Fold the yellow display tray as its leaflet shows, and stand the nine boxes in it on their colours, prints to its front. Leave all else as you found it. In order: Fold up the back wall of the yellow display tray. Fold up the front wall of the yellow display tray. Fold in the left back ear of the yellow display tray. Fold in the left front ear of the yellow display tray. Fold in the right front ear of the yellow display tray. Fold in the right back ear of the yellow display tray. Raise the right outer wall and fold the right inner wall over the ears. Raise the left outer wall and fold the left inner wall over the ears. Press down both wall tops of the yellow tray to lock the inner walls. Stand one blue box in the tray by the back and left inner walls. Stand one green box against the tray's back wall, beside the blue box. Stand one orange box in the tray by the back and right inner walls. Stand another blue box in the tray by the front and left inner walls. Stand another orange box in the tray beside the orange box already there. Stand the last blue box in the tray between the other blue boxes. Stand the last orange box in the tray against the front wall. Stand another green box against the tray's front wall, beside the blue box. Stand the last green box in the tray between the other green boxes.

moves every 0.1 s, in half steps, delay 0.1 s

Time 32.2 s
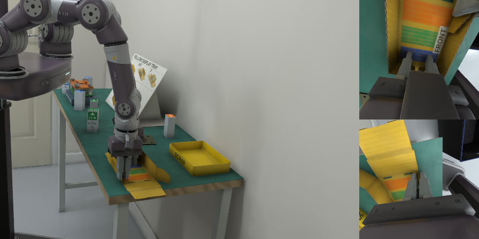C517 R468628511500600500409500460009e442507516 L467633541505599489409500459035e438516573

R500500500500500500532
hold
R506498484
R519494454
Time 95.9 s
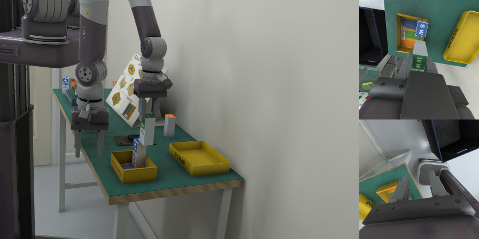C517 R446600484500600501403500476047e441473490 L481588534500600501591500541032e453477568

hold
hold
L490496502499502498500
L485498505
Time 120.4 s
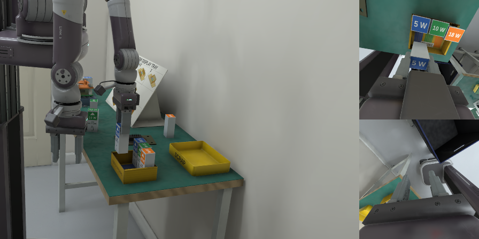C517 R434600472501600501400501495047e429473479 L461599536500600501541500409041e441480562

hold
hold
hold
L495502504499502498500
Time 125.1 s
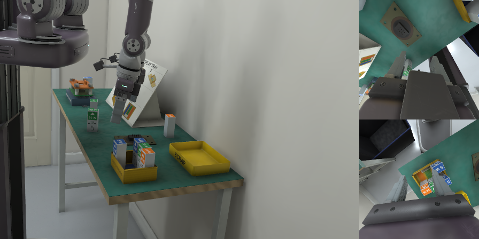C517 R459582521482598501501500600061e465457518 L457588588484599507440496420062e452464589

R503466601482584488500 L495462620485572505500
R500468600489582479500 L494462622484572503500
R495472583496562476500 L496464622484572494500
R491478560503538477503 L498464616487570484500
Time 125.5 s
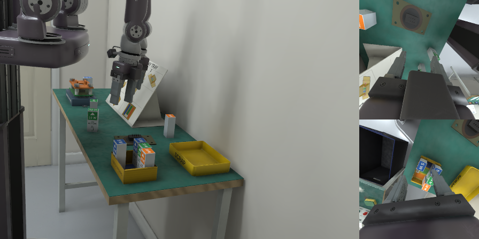C517 R459575542491600497559507581061e458450540 L457580614484599501408485464062e452456612

R496484530504518485500 L500468596495552478500
L502476571503530477500
R506494499 L503486538504514485500
R504496498502500499500
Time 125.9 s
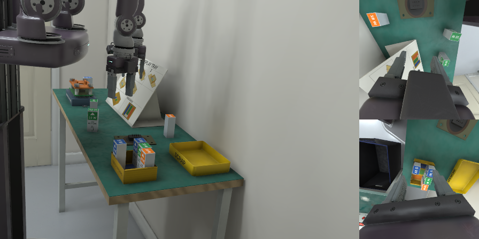C517 R458573549500600499568501573064e453447546 L457574633499600499400499497062e444449629

hold
L500498500502500499500
hold
hold
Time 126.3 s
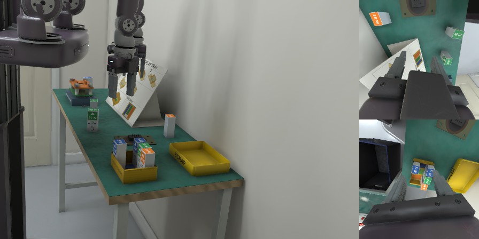C517 R459573548500600500568500573064e452446546 L458574633500600500400500498062e443448630

hold
L497500499
B500502502
B502508507
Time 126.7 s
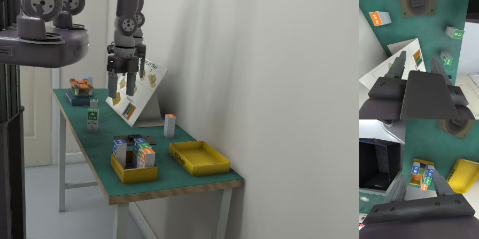C517 R458573549500600500568500573064e452446546 L458574633500600500400500498062e444448630

B504516516
B506526526
B508535534
B509544542
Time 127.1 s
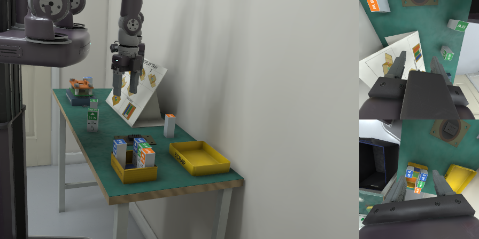C517 R461573560500600500564500577064e455446556 L455574645500600501400500492062e442448640

B510550549
R496498502 B511556554
B512560559
B512564563
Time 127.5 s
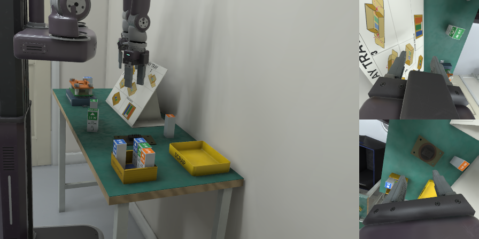C517 R465573596500600500551500586064e459446588 L446574679500600500403500477062e434448669

B512567565
B513568566
B513567565
B512565564
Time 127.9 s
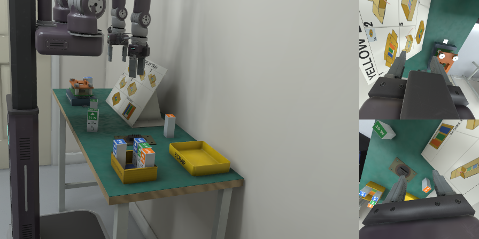C517 R462573642500600500533500594064e457446631 L427574719500600500409500458062e418448706

B511562560
B511557556
B510551551
B509545544
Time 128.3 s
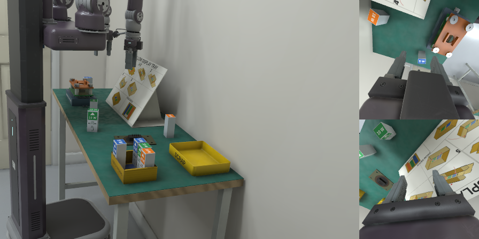C517 R450573681500600499516500599064e448446671 L402574752500600500418500442062e395448738

B508538536
B506529528
B504519520
B503510511
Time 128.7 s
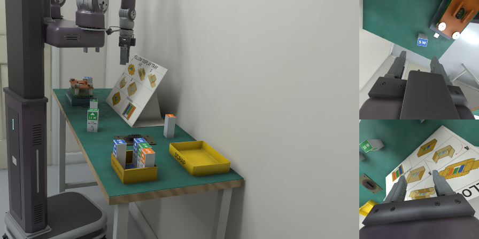C517 R441573703500600499505501600064e439446695 L386574768500600500425500434062e379448755

hold
hold
R501500497
hold
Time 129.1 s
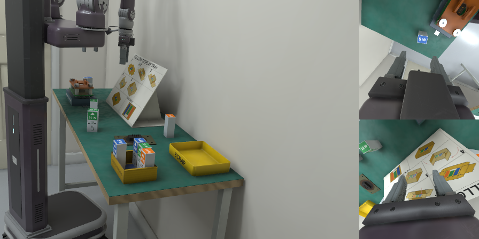C517 R440573704500600500504500600064e437446699 L385574769500600500425500434062e376448757

hold
hold
hold
hold
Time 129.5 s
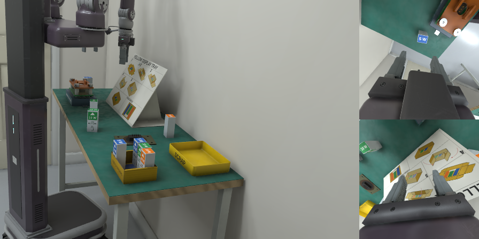C517 R440573705500600500504500600064e437446699 L384574769500600500425500433062e376448757

hold
R492480536 L498514496
R482460575 L498530494
R479452592 L496536495
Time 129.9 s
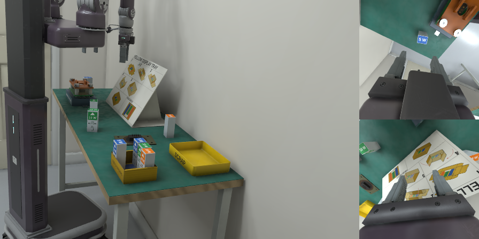C517 R439570710500600500504500600064e435445699 L385576769500600500425500433062e376449758

R480456596 L496536495
R488468597500500500500 L498536494
R495482598 L499536492
R501494602 L499536492500498500500
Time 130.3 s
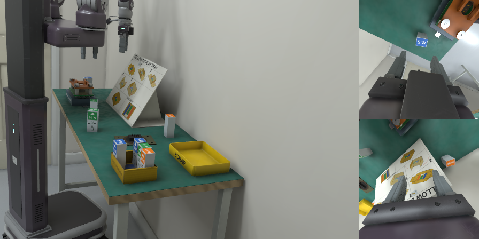C517 R436562732500600499504501600064e427443700 L384585768500600500425500434062e380457763

R502500604 L499536492
R501502602 L499534494
R503506601 L497534493
R508518593501498497500 L497534493502500499500
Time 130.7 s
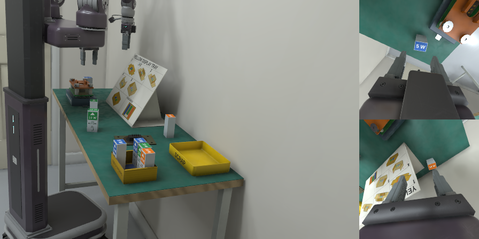C517 R436562755500600499504501600064e426451709 L384593767500600500426500433062e383465766

R515534579500496496500 L497534493
R521556543498494494500 L499536492
R524572511495492493500 L499532494
R528580494495490493500 L499518494
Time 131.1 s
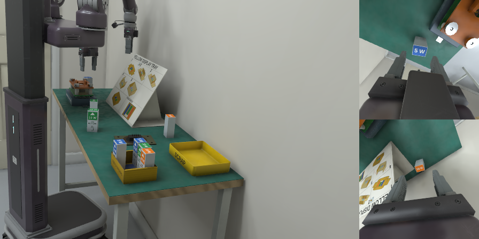C517 R439569768502600496502504600064e426466719 L383600766500600500426500433062e386473769

R527582486496490491500
R528582484494490492500
R527580486494490492500 L498498496
R527580486494490492500
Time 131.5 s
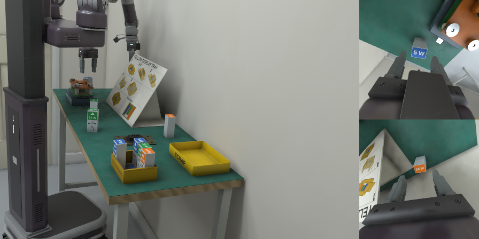C517 R444587767508599491495509599064e429481724 L383603766500600500426500433062e386476770

R525574487495490493500
R517546488496492495500
R506516493
hold
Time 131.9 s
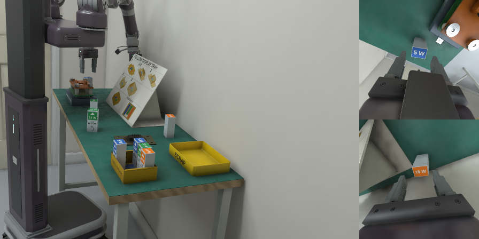C517 R449601765514598487488514598064e430494727 L383603766500600500426500433062e386476770

hold
hold
hold
R502498495 L503498497
R504498494
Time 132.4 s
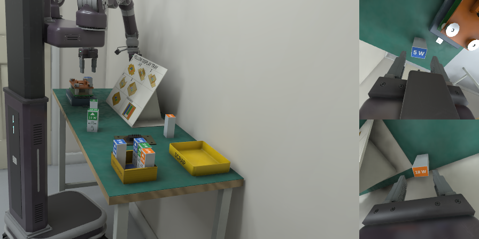C517 R449602765514598488488514598064e430494727 L383603766500600500426500433062e386476770

hold
hold
hold
R503518497500502500497 L499516498500498500497
